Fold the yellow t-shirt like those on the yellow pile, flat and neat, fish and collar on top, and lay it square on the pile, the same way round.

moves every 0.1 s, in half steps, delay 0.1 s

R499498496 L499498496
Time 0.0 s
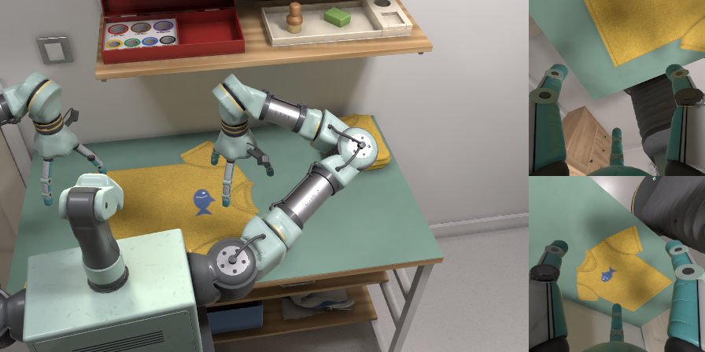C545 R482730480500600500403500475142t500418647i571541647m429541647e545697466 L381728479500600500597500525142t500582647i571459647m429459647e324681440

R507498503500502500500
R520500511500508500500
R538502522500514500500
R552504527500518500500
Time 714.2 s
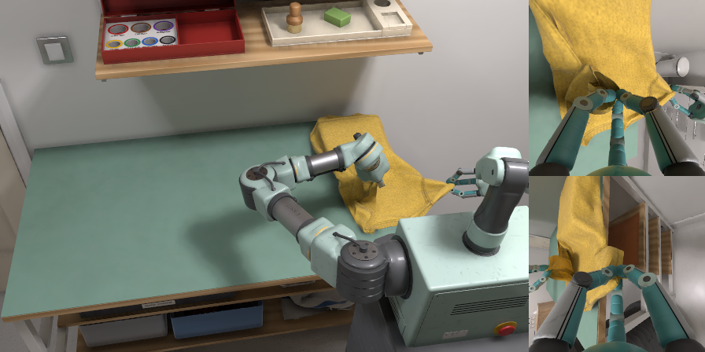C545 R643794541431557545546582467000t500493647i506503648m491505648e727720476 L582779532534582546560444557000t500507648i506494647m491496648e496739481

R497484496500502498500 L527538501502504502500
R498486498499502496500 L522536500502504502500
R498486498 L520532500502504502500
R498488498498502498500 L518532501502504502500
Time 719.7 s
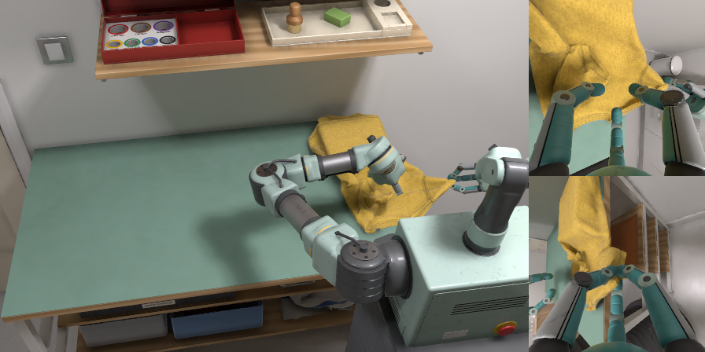C545 R643790540434560545548580464000t500493647i506503648m491505648e726715476 L590774526537581547556441558041t500528646i524486646m475486646e501740484

L425478487499494496500
L425480489499494496500
L427484489497496496500
L431486488497496496500
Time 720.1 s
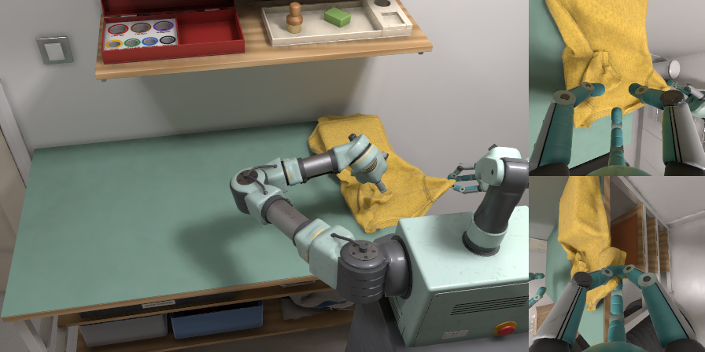C545 R643790540434560545548580464000t500493647i506503648m491505648e727715476 L578771525537580547553440560041t500528646i524486646m475486646e490739476

L435488489499496496500
L443490490500496498500
L452490490500496498500
L470492493
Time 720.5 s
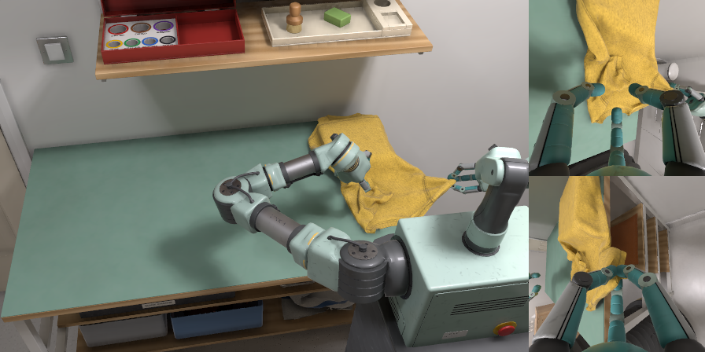C545 R643790540434560545548580464000t500493647i506503648m491505648e727715476 L565769523537579548550439562041t500528646i524486646m475486646e481738468

hold
L496498499
hold
hold
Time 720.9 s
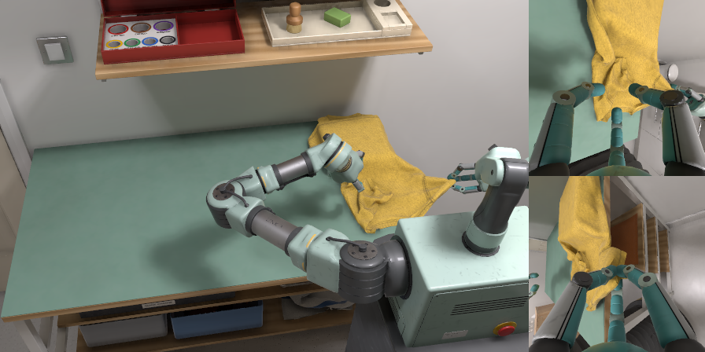C545 R643790540434560545548580464000t500493647i506503648m491505648e726715476 L562768522537579548549439562041t500528646i524486646m475486646e478738465

R498488498 L493498495t500505500i504498500m496498500
R493480497500500498500 L488498492t500510500i509495500m492495500
R491470497501500496500 L482498489500500498500
R489468496 L479498487i505497500
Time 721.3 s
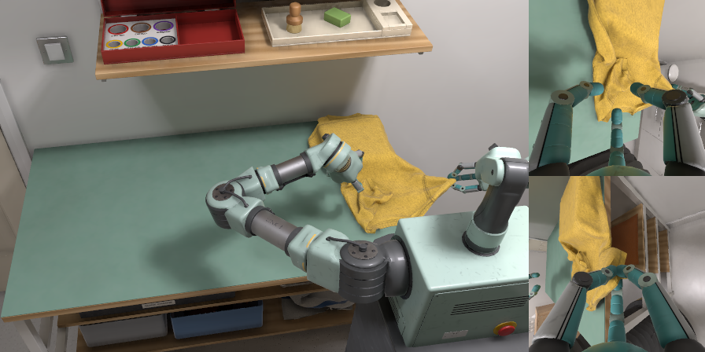C545 R643789540434560545548580464000t500493647i506503648m491505648e726713477 L561769522537579548549439562049t500533646i528484646m472484647e477738464

R487464496503502495500 L475498486499502496500m498499500
R483462497501502496500e494482503 L475498484
R481460495503502493500e491482506 L472500483
R479460496503500493500e489478508 L471498483500500498500
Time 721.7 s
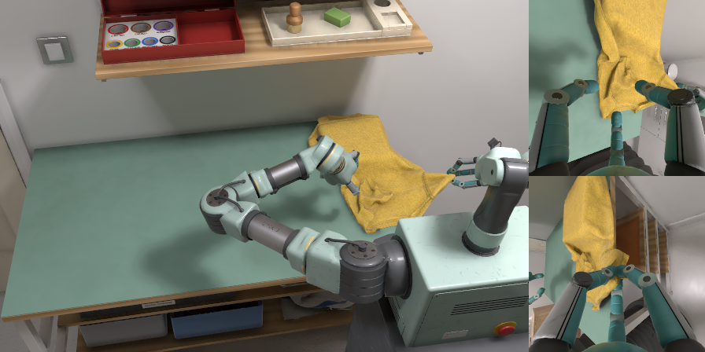C545 R641783540436561547550579465000t500493647i506503648m491505648e726710477 L557769520539579547549439562060t500538646i533481646m467481647e474738460

R475458494503500493500e491480508 L467498484
R473460495503500493500e490488510 L467498484497502496500
R471462495503500493500e488496512 L466502482
R469466495505502493500e488502514 L466500482497502496500
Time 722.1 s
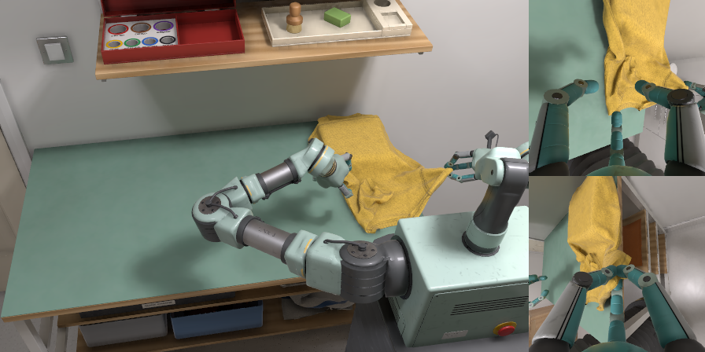C545 R637777540438563548553578466000t500493647i506503648m491505648e725707477 L552769517540579547548438562060t500538646i533481646m467481647e470738454

R464470494505502493500e485506519 L466500482
R460474493504502491500e480508526 L466498482499500496500
R452474490503500491500e471500534 L468500481
R448474491502500489500 L468498481
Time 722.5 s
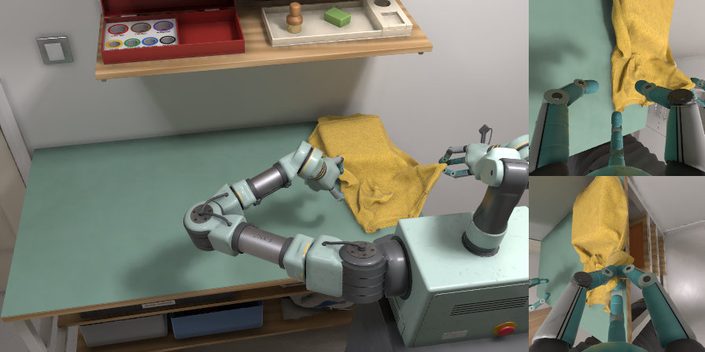C545 R631772539442564550556576467000t500493647i506503648m491505648e723707479 L546769515542579546548438563060t500538646i533481646m467481647e466738448

R441476490502500489500 L471498483500502498500
R439480491504502489500 L475498484
R435482489504502489500 L477500486
R433486488502500489500 L481500487500500498500
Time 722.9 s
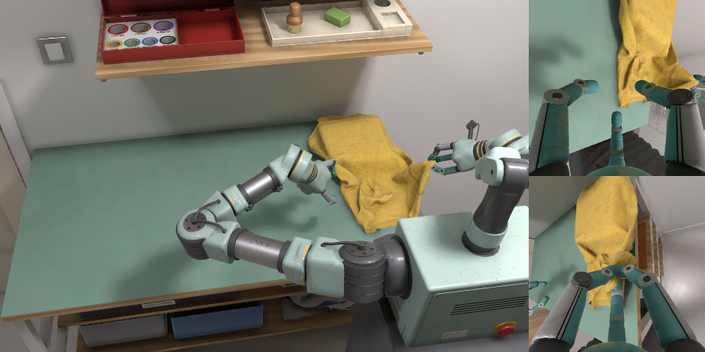C545 R622768538446567551561573468000t500493647i506503648m491505648e716705487 L541769512543578545547438563060t500538646i533481646m467481647e463737441

R435490487502500487500 L486500490
R435492487502500487500 L490498492
R437498489502502487500 L495498493
R437502489502502489500 L497498494
